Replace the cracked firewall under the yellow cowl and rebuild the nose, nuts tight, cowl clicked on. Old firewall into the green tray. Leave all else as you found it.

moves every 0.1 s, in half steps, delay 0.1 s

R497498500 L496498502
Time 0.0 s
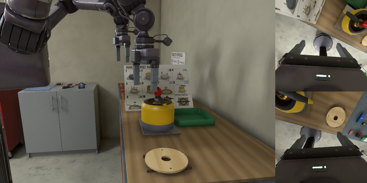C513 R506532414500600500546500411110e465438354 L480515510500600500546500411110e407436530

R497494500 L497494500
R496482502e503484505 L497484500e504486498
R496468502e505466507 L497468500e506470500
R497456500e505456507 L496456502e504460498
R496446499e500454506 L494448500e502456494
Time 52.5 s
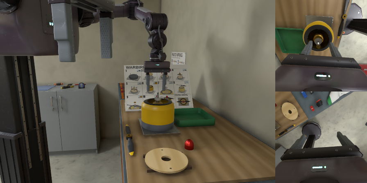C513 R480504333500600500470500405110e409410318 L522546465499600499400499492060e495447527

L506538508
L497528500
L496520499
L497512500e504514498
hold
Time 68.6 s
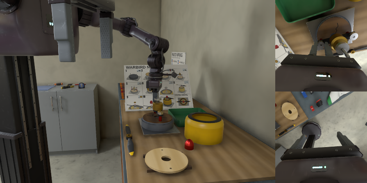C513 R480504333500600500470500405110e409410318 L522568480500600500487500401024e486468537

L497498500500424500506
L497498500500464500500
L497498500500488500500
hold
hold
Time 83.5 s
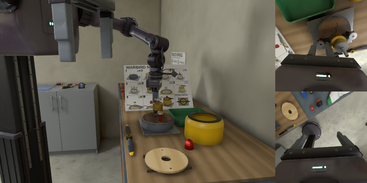C513 R480504333500600500470500405110e409410318 L522567480500600500465500406030e486468537

L497498500500618500500
L497498500500618500500e508492494
L499498502500618500500
L500498500500618500500
L497500500500618500500e505492497
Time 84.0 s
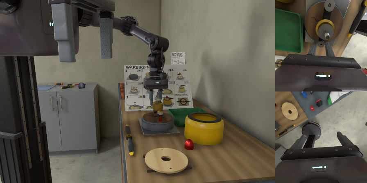C513 R480504333500600500470500405110e409410318 L522567480500600500402500479030e487467537

L497500500500616500500
L498498499500616500500
L497498500500618500500
L497498500498618499500e504486498
L497498500500616500500
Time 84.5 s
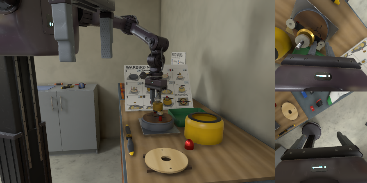C513 R480504333500600500470500405110e409410318 L521567480500600500447500585030e487465536

L500498500500618500500
L497500500500618500500
L497498500500616500500
L499498502500618500500e507492492
L497498500500618500500
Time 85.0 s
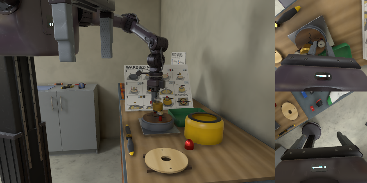C513 R480504333500600500470500405110e409410319 L522567480500600500553500585030e488463536

L497500500500618500500
L497500500500618500500e508488494
L499498502500616500500
L497500500500618500500
L497500500499618502500
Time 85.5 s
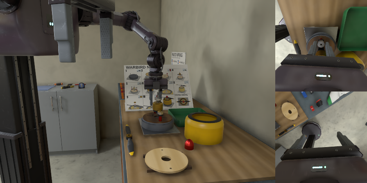C513 R480504333500600500470500405110e409410318 L522567480500600500599500490030e489460535

L497500500500610500480
L497498500500574500500
L498498499500536500500
hold
hold
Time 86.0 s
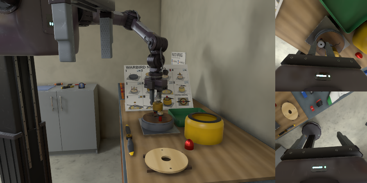C513 R480504333500600500470500405110e409410318 L522567480500600500570500428027e490459535

L499498502500500500500
hold
hold
hold
L497498500500450500500e508498494
L497498500500400500500
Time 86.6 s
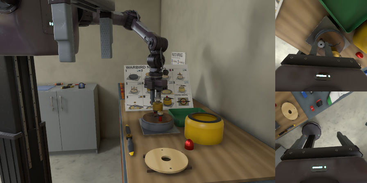C513 R480504333500600500470500405110e409410318 L521567480500600500573500431023e490459535

L497498500500384500500
L497498500500384500500
L497498500500384500500
L497498500500382500500
L497498500500382500500e503504497
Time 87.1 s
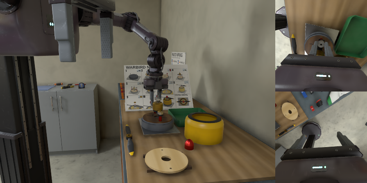C513 R480504333500600500470500405110e409410318 L522567480500600500594500533023e489461536

L497498500500382500500
L497498500500382500500
L497498500500382500500
L497498500500382500500
L497498500500382500500e504504495
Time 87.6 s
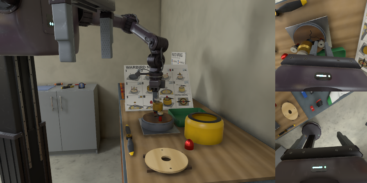C513 R480504333500600500470500405110e409410318 L522567480500600500511500599023e488463536

L497498500500384500500
L497498500500384500500
L497498500500382500500
L497498500500382500500
L497498500500382500500e505502494
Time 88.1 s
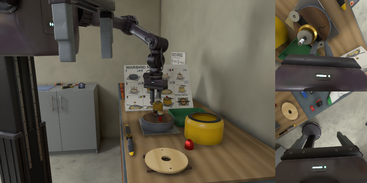C513 R480504333500600500470500405110e409410318 L522567480500600500416500554023e487465537

L498498499500382500500
L498498499500382500500
L498498499500382500500
L498498499500382500500
L498498499500382500500
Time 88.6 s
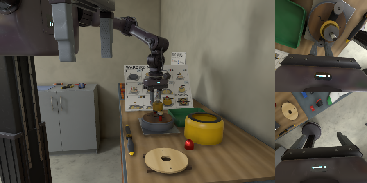C513 R480504333500600500470500405110e409410318 L522567480500600500415500448023e486467537

L498498499500382500500e501504498
L498498499498382499500
L498498499498382499500
L498498499500390500510
L498498499500426500507
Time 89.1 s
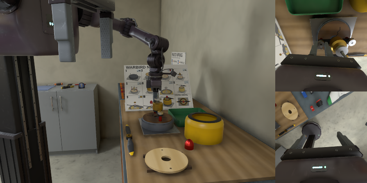C513 R480504333500600500470500405110e409410318 L521567480500600500509500400023e486469538

L498498499500464500500
hold
L497500500500498500500
hold
hold
L496498502
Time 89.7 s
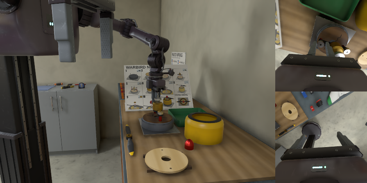C513 R480504333500600500470500405110e409410318 L522567480500600500534500406030e486470537

hold
hold
hold
L498498499500546500500e508494494
L497496500500592500500
L497496500498606499500
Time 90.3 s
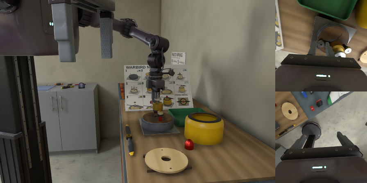C513 R480504333500600500470500405110e409410318 L522567480500600500521500402030e486469537

L499498502500608500500
L499498502500610500500e509490492
L497498500500608500500
L498498499500608500500
L497500500500608500500
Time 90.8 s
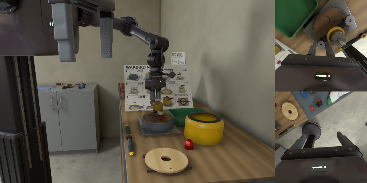C513 R480504333500600500470500405110e409410318 L522566480500600500427500432030e486467537

L499498502500608500500
L499498502500610500500
L497498500500608500500e508490494
L497500500500608500500
L498500499498610499500
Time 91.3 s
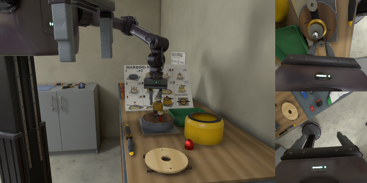C513 R480504333500600500470500405110e409410318 L521566480500600500404500527030e487466537

L498500499498608499500
L497500500500608500500
L497500500500602500480e508490494
L497498500500570500500
L498498499500534500500
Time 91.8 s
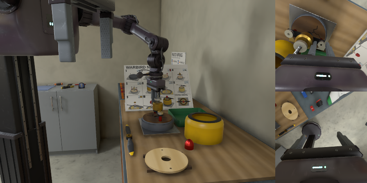C513 R480504333500600500470500405110e409410318 L521567480500600500473500596030e488464536

L497500500500512500500
hold
hold
hold
hold
L498498499500454500500
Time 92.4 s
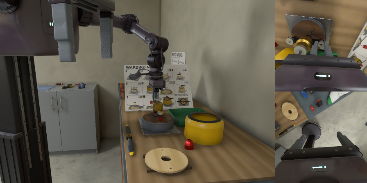C513 R480504333500600500470500405110e409410318 L521567480500600500488500599022e488464536

L498498499500408500500
L498498499501392498500
L497496500501390498500
L497496500500392500500e501502498
L497496500500392500500
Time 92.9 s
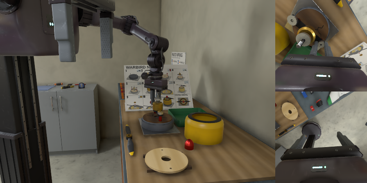C513 R480504333500600500470500405110e409410318 L522567480500600500423500564022e487466537

L498496499501392498500
L497496500501390498500
L497496500500390500500
L497496500500392500500e501502498
L497496500501392498500
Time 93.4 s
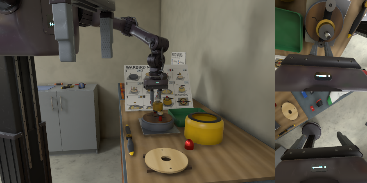C513 R480504333500600500470500405110e409410318 L522567480500600500406500467022e486467537

L497494500501390498500
L497498500500390500500
L499498502498392499500e500502500
L499498502500392500500
L498498499500398500500
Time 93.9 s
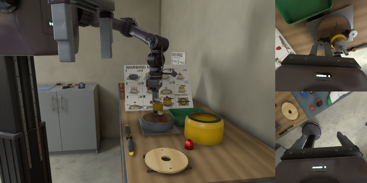C513 R480504333500600500470500405110e409410318 L522566480500600500480500402022e486468538

L496498499500430500500
L497494500500466500500
L497494500500488500500
hold
hold
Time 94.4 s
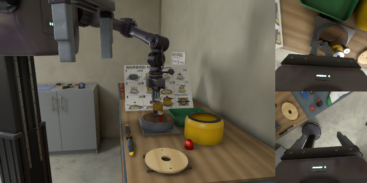C513 R480504333500600500470500405110e409410318 L522566480500600500534501406022e486469538

L499486502
L499470502
L497448500
L497432497500502500500
L501418490500512500500e504472501
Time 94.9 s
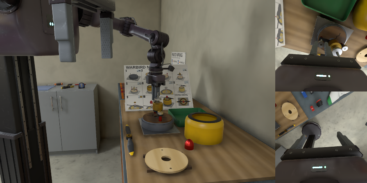C513 R480504333500600500470500405110e409410318 L522559480500600500534500406022e485467539

L506416478500530500500e519460487
L512438455500560500500e539454468
L518470436502588501500e554456447
L522496429502600501500e558470434
L522514429500602500500e551488436
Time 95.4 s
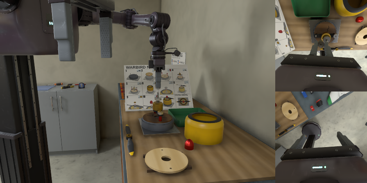C513 R480504333500600500470500405110e409410318 L524542471500600500491500400022e491457533

L519538432498600499500e546504432
L515560434498596499500
L515574437498594499500
L517578438498592499500
L518578439498590499500e532522414
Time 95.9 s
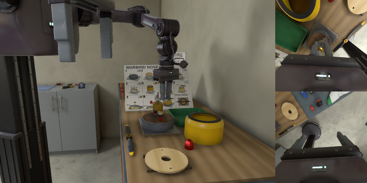C513 R480504333500600500470500405110e409410318 L530555452500600500414500448022e503458515

L518576439498590499500
L517574441498586499500
L515574447498578499500
L509566463498556499500
L504556480500532497500
